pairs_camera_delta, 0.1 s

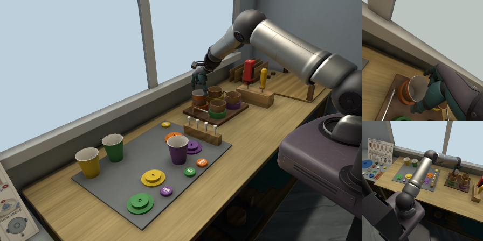R 92 -153 1322, 6 86 50, -55 -39 74, 61, tips 15 -5 125, 15 98 126, 6 44 69, -10 40 62, -21 40 56. Base. Camera 645, -5 -87 -49

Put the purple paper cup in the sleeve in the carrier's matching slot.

position x=-14 y=+1 z=-55 rotation rx=-0.3 ry=-2.5 rz=-1.3 grip=-1 thumb thumb_x=+0 thumb_y=+0 thumb_z=+0 index index_x=+0 index_y=+0 index_z=+0 middle middle_x=+0 middle_y=-1 middle_z=+4 ring ring_x=+0 ring_y=+0 ring_z=+2 little little_x=+0 little_y=+0 little_z=+2 | base forward=+0 left=+0 turn_left=+0.0
